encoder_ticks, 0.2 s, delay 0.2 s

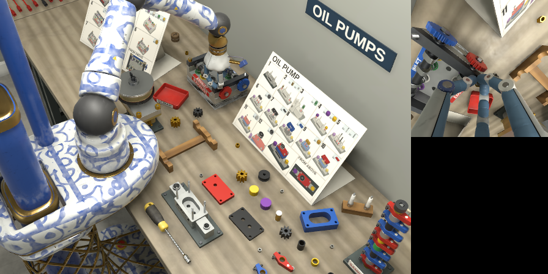R joints -46 54 -45 92 46 54 155, 548 145 118, 0 0 -100, -99 -17 0, 6, tips 0 -14 147, 10 -2 145, 5 8 143. Torso joints 584. Base. Camera -187 -869 1236, 38 55 -74, 83 -56 1
1520,2664,1536,3096,2566,2661,3815,6,0,-14,147,10,-2,145,5,8,143,584,0,0,2048

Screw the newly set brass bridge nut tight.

1519,2665,1540,3096,2568,2660,3812,11,0,0,139,-7,-9,134,14,-1,133,583,0,0,2048
